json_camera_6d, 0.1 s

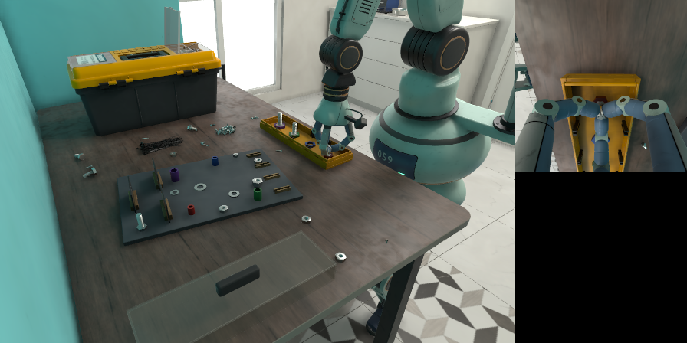R 187 -53 892, 1 84 54, -100 3 -3, 5, tips 0 -11 131, 9 5 131, -9 6 131. Base. Camera 453, -1 -85 -53
{"arm": {"position": [0.187, -0.053, 0.892], "rotation": [0.046, 0.538, -0.842, -0.999, 0.031, -0.035], "gripper": 0.005, "thumb": [0.000, -0.011, 0.131], "index": [0.009, 0.005, 0.131], "middle": [-0.009, 0.006, 0.131]}, "base": [0.000, 0.000, 0.000]}

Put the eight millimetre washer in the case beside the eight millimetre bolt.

{"arm": {"position": [0.188, -0.052, 0.892], "rotation": [0.046, 0.538, -0.842, -0.999, 0.031, -0.035], "gripper": 0.003, "thumb": [0.000, -0.009, 0.131], "index": [0.008, 0.005, 0.131], "middle": [-0.008, 0.006, 0.131]}, "base": [0.000, 0.000, 0.000]}
